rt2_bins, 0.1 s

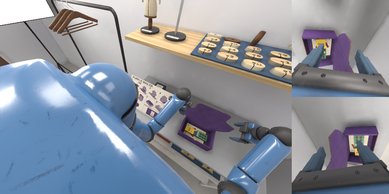R 649 -94 1070, 23 32 -92, -87 -35 -34, 85. L 531 205 1070, 39 -7 -92, 87 35 35, 85. Base. Head 54 52. Camera 74 62 1683, 36 51 -78, 81 -58 0

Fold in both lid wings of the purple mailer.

0 130 129 123 128 128 128 26 130 127 124 128 129 128 25 128 128 128 128 128
